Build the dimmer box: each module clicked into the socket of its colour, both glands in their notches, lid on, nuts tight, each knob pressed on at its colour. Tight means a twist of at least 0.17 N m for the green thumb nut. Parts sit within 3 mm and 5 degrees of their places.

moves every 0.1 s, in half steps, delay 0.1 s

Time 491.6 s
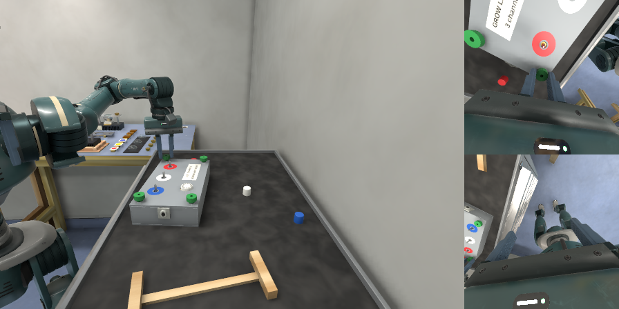C522 R408544331501600501430501429110e358503276 L452579433500600500402500479023e393534479

L500500498502616500500e517540507
L500500498502616500500
L500500498502616500500e514536505
L500500498500616502500
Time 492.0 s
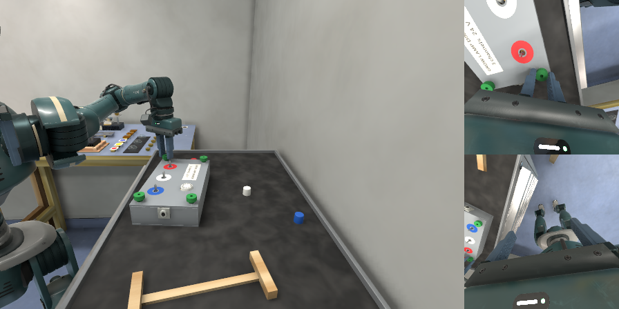C522 R408545331501600501430501429110e358504276 L452579433501600500418500558023e396542480

L500500498502618502500e504510504
L498500498502618502500
L498500498502616500500e502498498
L498500500502616500500e498500500
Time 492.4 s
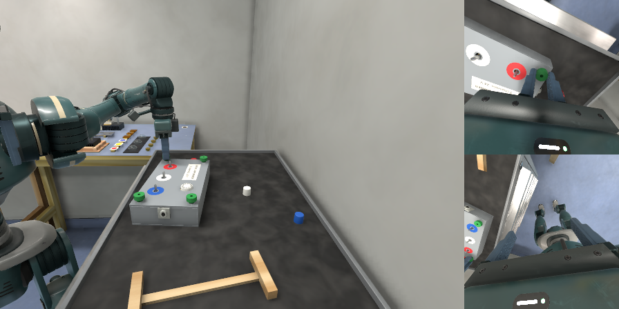C522 R408545331501600500430501429110e358503276 L452579433500600500488500599023e398546481

L498500498502616500500
L500500500502618500500e502500500
L500500500502618500500
L500500500502616500500e502494498
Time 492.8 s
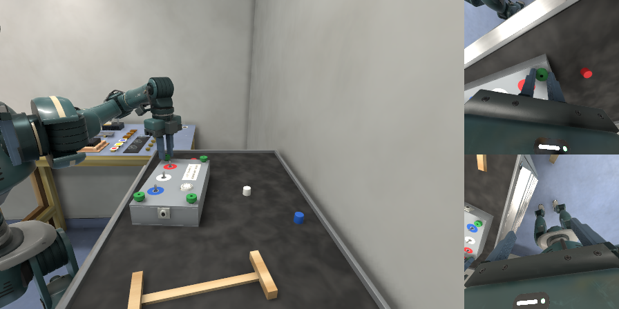C522 R408545331501600500430501429110e358503276 L452579433500600499566500575023e398547481

L500500500502616500500e500496500
L500500500502616500500
L500500500502618500500e498494500
L500500500502618500500
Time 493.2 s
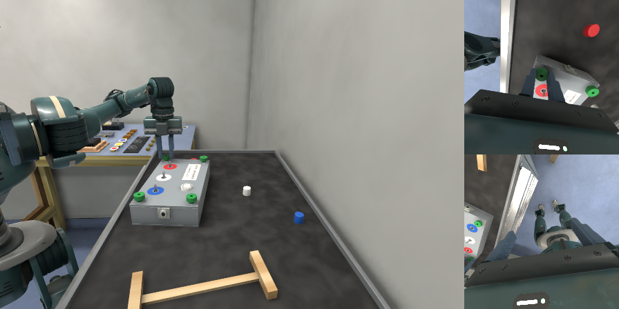C522 R408544331501600501430501429110e358503276 L452579433500600499600500503023e398547481

L500500500502616500500e496492500
L500500500502616500500
L500500500502616500500e498496500
L500500500502618500500e500500500
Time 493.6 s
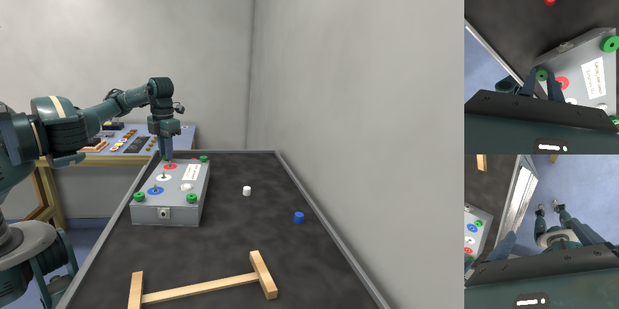C522 R408544331501600501430501429110e358503276 L452579433500600500569500427023e398546481

L500500500502618500500
L500500500502616500500
L500502498502612500500
L500500498502594500500
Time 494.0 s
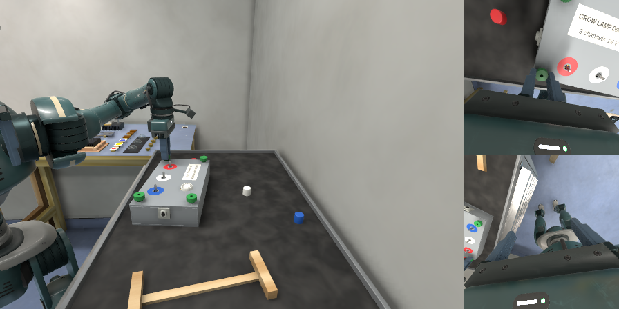C522 R408545331501600501430501429110e358503276 L452579433500600499492499400023e398549481

L500500498502570500500e500496500
L500500498502538500500
hold
hold
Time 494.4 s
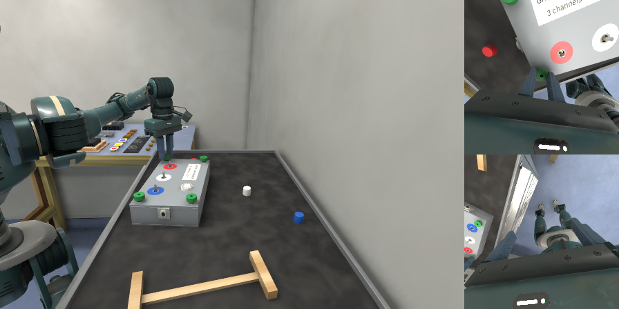C522 R408544331501600500430501429110e358503276 L452579433500600499444499417023e399549481

hold
L500500498502478500510
L500500498502452500506
L500500500500422500500
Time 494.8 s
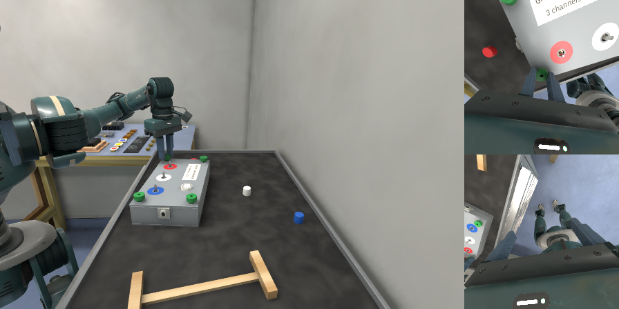C522 R408545331501600500430501429110e358503276 L452579433500600500447500415023e399549481

L500500500500402498500
L500500502500392498500
L500500500500392500500
L500500500498390500500
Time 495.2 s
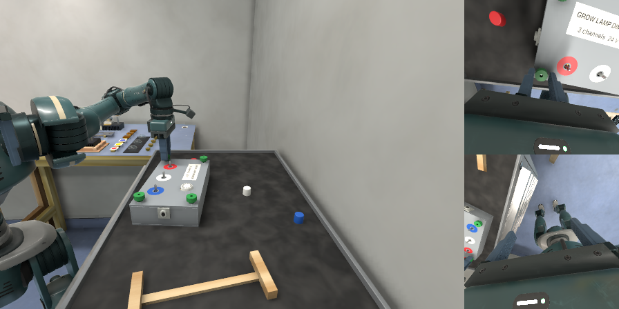C522 R408545331501600501430501429110e358503276 L452579433500600500509500400029e396543481

L500500500498390498500
L500500500500390498500
L500500500500390500500e491472495
L500500500498390500500e498496498
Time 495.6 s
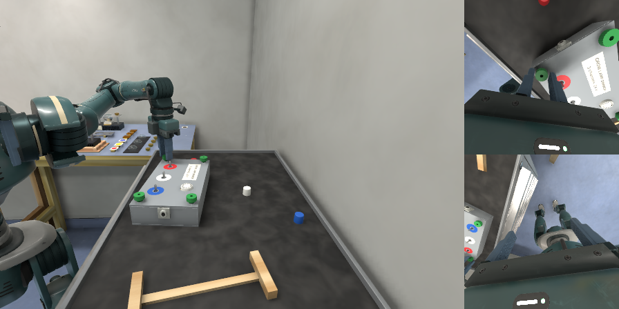C522 R408545331501600501430501429110e358503276 L452579433500600500577500436029e393535479

L500500502498390498500
L500500502500390498500e500502500
L500500500500390500500e500500502
L500500498498390500500e502504502
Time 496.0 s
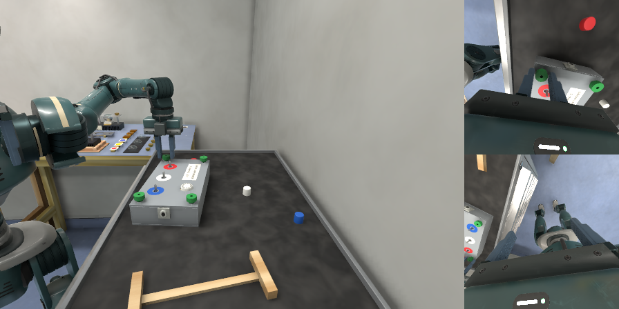C522 R408544331501600501430501429110e358504276 L452579433500600500600500510029e393533479

L500500500498390500500e498498500
L500500500500390498500e500506502
L500500500500390498500e500502500
L500500500500390498500e498494498
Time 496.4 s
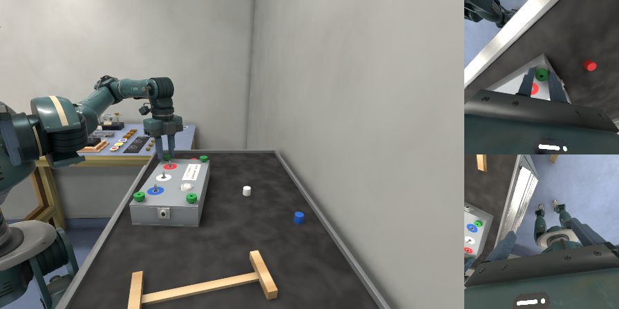C522 R408545331501600501430501429110e358503276 L452579433500600500563500577029e393534479

L500500500498390500500e500500500
L500500500498390500500e500500500
L500500500498390500500e500506502
L500500500500390500500e498490498
